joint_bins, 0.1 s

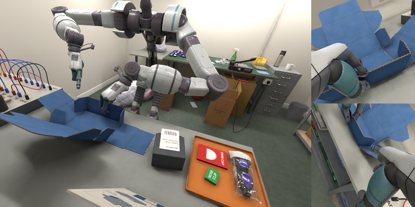R joints 110 83 -104 141 56 -57 29, 467 -285 107, -7 -18 -98, 81 57 -17, 70, tips 24 26 134, 38 180 116, 8 54 93. L joints 68 44 -69 129 18 -74 80, 592 10 49, 9 -26 -96, -99 5 -11, 0, tips 24 -46 152, 33 -64 153, 7 -64 153. Torso joints 472. Base. Camera 1100 445 491, -82 -26 -51, -36 93 9

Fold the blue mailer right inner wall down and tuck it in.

128 128 128 128 128 128 128 150 128 128 128 128 128 128 128 128 128 128 128 128 128 128 128 128 0 128 128 128 128 128 128 128 128 128 128 128 134 125
